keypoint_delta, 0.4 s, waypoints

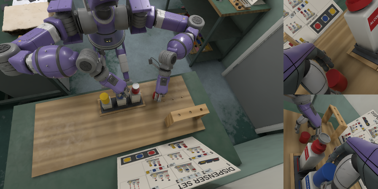R -65 601 293, 1 100 1, 91 -1 -41, 38, tips 16 18 124, 25 72 126, 6 71 125, -11 44 55. L 140 710 340, 0 100 0, 9 0 100, 56, tips 15 -11 124, 23 -82 125, 6 -82 126, -10 -40 66. Base. Camera 766, 6 90 42, 100 -7 0

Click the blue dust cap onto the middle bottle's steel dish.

R499498500488501505512500494t500494500i500508500m500509500r501498505 L500507500499501485501501514t500493500i500508500m500509500r500500500 B500500500
